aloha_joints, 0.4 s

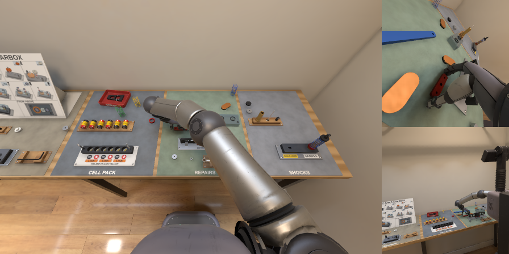R joints 90 -21 42 39 108 92 -35, 527 51 12, 0 0 -100, 0 -100 0, 77, tips 13 -5 104, 20 84 105, 6 84 105, -8 34 55. Torso joints 780. Base. Head 0 56. Camera 122 0 618, 56 0 -83, 0 -100 0
[1.574, -0.367, 0.728, 0.687, 1.884, 1.598, -0.613, 0.96, 0.013, -0.005, 0.104, 0.020, 0.084, 0.105, 0.006, 0.084, 0.105, -0.008, 0.034, 0.055, 0.780, 0.000, 0.000, 0.000, 0.001, 0.976]

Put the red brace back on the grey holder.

[1.573, -0.366, 0.729, 0.688, 1.884, 1.596, -0.612, 0.76, 0.013, 0.003, 0.105, 0.020, 0.073, 0.105, 0.005, 0.076, 0.106, -0.008, 0.034, 0.055, 0.780, 0.000, 0.000, 0.000, 0.000, 0.974]
